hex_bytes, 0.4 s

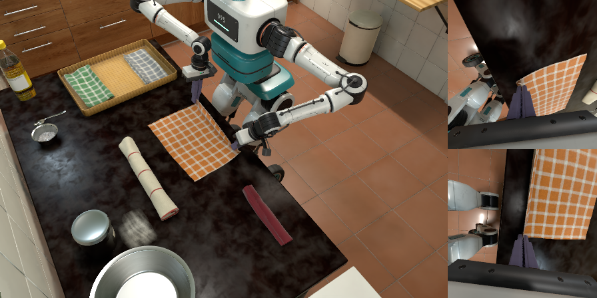R -123 1107 1212, -15 98 -9, -84 -17 -52, 2. L 46 1105 942, -40 85 33, -83 -19 -53, 2. Base. Camera 1897, 0 77 64, 100 0 0

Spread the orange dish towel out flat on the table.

7F57C97DC7D47FB802CC17EC7D57CB786827827CC1800800800
